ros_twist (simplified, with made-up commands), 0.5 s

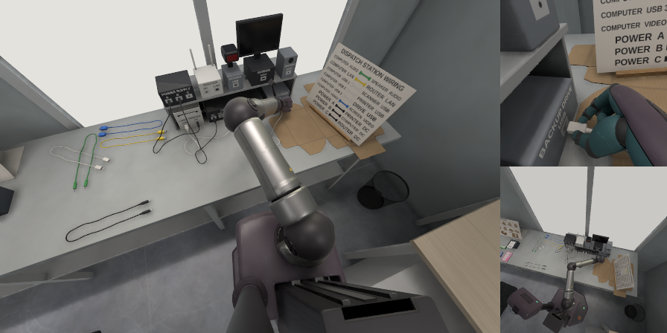R 787 -108 40, 66 11 -74, 17 -99 0, 2, tips 15 36 124, 15 61 125, 6 45 62, -10 43 56, -22 42 51. Base. Head -6 61. Camera 7 146 753, 48 -5 -87, -11 -99 0

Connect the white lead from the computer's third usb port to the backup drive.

twist: {linear: {x: 0.016, y: 0.007, z: 0.001}, angular: {x: 0.00, y: 0.00, z: 0.00}}
gripper: {position: 0.000}
thumb: {thumb_x: 0.000, thumb_y: 0.000, thumb_z: 0.000}
index: {index_x: 0.000, index_y: 0.000, index_z: 0.000}
middle: {middle_x: 0.000, middle_y: 0.000, middle_z: 0.000}
ring: {ring_x: 0.000, ring_y: 0.000, ring_z: 0.000}
little: {little_x: 0.000, little_y: 0.000, little_z: 0.000}
cmd_vel: {linear: {x: 0.000, y: 0.000}, angular: {z: 0.000}}
head: {pan: 0.00, tilt: 0.00}
